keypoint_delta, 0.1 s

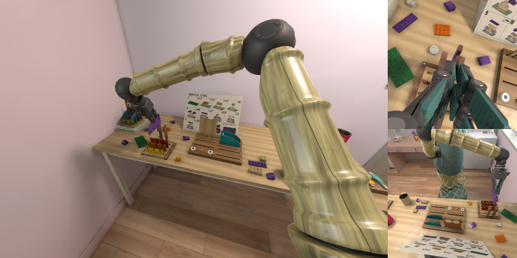R -226 331 643, 16 82 55, 97 -1 -26, 5. Base. Head -8 33. Camera 571, 0 54 84, 100 0 0

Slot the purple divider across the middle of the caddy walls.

R498544500506500498496500500
